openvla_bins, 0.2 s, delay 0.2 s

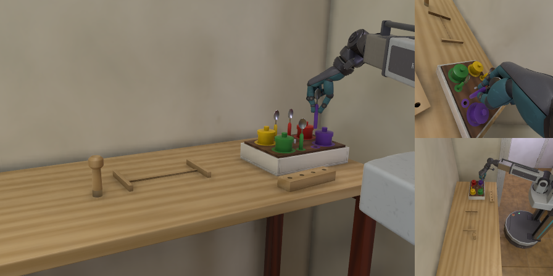R 340 -91 1421, -2 97 26, -87 -15 47, 1, tips 15 40 122, 23 59 122, 6 52 122, -8 28 64, -17 31 56. Base. Camera 464, 2 -97 -26

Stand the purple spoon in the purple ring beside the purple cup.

129 134 131 129 129 130 1 128 128 128 128 128 128 128 128 128 128 128 128 128 128 128 128 128 128
